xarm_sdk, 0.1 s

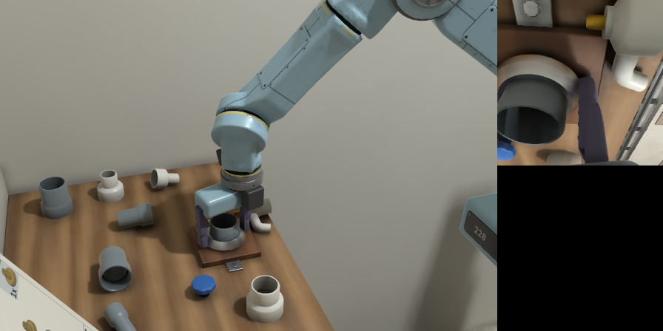R 604 -144 29, 1 -1 -100, -96 -27 0, 70. Base. Camera 825 607 625, -25 -81 -52, -95 30 0
arm.set_servo_cartesian([604.1, -143.6, 28.6, -179.8, -0.9, -74.3])
arm.set_gripper_position(823)
base.move(0.0, 0.0, 0.0)

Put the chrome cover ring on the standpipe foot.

arm.set_servo_cartesian([604.0, -143.6, 23.6, -179.7, -1.0, -74.3])
arm.set_gripper_position(720)
base.move(0.0, -0.1, 0.0)
